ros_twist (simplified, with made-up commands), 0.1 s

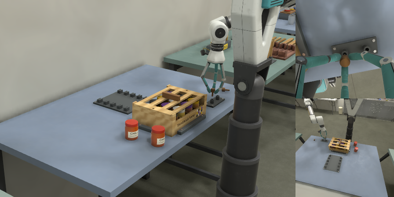R 326 -359 74, 1 -1 -100, -64 -76 0, 18, tips 0 -15 199, 13 8 199, -13 8 200. Base. Camera -561 1389 800, 55 -75 -37, -80 -60 3

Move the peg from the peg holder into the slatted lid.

twist: {linear: {x: 0.018, y: 0.037, z: 0.154}, angular: {x: 0.00, y: 0.00, z: 0.00}}
gripper: {position: 0.003}
thumb: {thumb_x: 0.000, thumb_y: 0.000, thumb_z: 0.000}
index: {index_x: 0.000, index_y: 0.000, index_z: 0.000}
middle: {middle_x: 0.002, middle_y: -0.011, middle_z: -0.007}
cmd_vel: {linear: {x: 0.000, y: 0.000}, angular: {z: 0.00}}
